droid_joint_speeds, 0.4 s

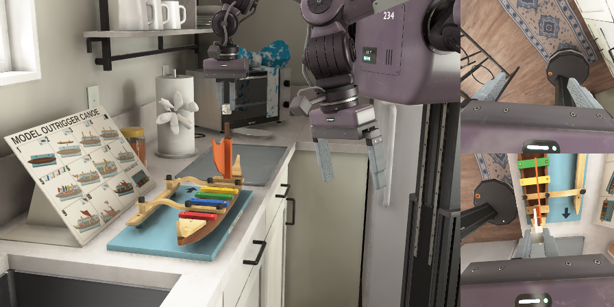R joints -45 141 47 113 -66 27 -80, 453 -205 274, -1 1 -100, 83 -56 -1, 19. L joints 132 50 -142 105 -80 23 144, 426 349 232, -18 12 -98, 19 -97 -16, 110. Torso joints 891. Base. Camera 904 1062 487, -33 -91 -25, -94 34 0

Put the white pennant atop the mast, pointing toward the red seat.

[-0.01, 0.00, -0.01, 0.00, 0.01, -0.01, 0.00, 0.86, 0.00, 0.00, 0.00, 0.00, 0.00, 0.00, 0.00, 0.00, 0.001, 0.000, 0.000, 0.000]
